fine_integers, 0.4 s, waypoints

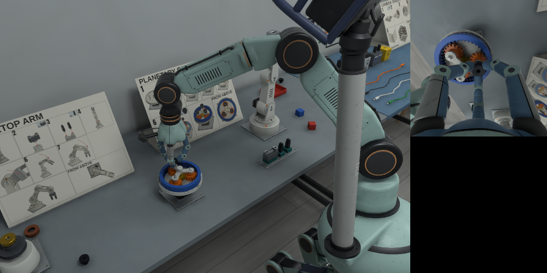R 377 408 906, 0 1 -100, 76 -65 -1, 19, tips 0 -18 145, 16 7 146, -15 8 145. Base. Camera -352 829 1586, 65 -49 -58, -61 -79 -1
37666,40848,90624,-28471,-13075,-90,1860,0,-1779,14527,1572,716,14554,-1476,811,14537,0,0,0

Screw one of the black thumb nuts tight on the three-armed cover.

37668,40847,90724,-30178,-8439,-95,1798,0,930,12826,-1936,-788,11851,1508,-1483,11853,2,9,0
